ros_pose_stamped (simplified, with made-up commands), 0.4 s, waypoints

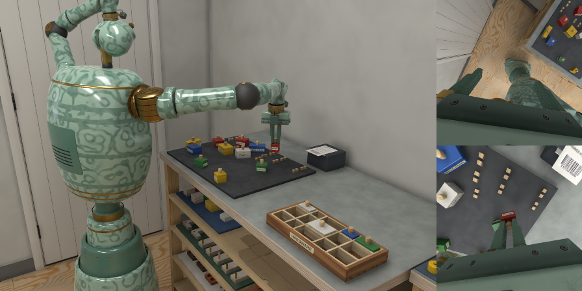R 541 -437 140, 1 -2 -100, 36 -93 2, 13. L 287 239 485, 10 0 -100, 0 -100 0, 110. Base. Camera -788 -1243 680, 72 60 -34, 64 -77 -1
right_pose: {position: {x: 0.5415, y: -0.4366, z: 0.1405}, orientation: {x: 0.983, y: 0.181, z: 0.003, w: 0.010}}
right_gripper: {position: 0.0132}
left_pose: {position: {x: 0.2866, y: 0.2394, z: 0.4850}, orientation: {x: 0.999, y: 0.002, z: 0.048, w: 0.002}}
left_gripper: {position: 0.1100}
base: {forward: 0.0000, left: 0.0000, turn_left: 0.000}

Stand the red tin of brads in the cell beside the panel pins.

right_pose: {position: {x: 0.4504, y: -0.5457, z: 0.1415}, orientation: {x: 0.997, y: 0.070, z: -0.004, w: 0.007}}
right_gripper: {position: 0.0004}
left_pose: {position: {x: 0.2866, y: 0.2395, z: 0.4852}, orientation: {x: 0.999, y: 0.003, z: 0.048, w: 0.002}}
base: {forward: 0.0001, left: 0.0001, turn_left: 0.000}
